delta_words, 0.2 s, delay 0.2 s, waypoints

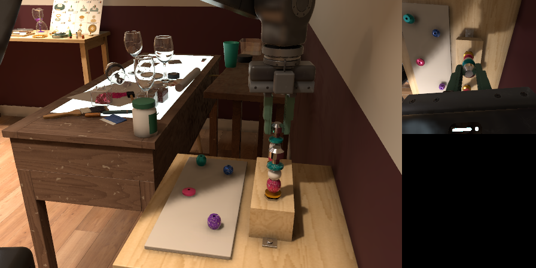R 142 260 657, 1 100 0, 100 -1 -5, 24. Camera 1204, 0 38 92, 100 0 0

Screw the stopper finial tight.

R away 1 cw 53 close 14
